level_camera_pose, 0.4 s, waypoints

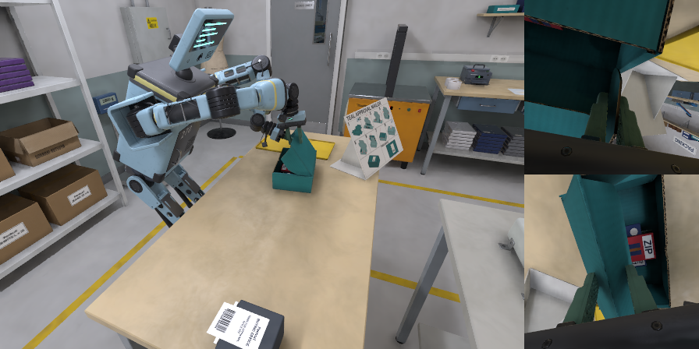R 132 465 1057, 19 98 -4, -95 20 23, 35. L 153 521 1190, 90 38 -22, 23 2 97, 12. Base. Camera 650, -1 51 86, 100 2 0
R533616514519598496405520523035 L538630547590538478523502597012 B500500500

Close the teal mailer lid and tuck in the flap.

R533616514519598496405520523033 L536630548590538478523501597018
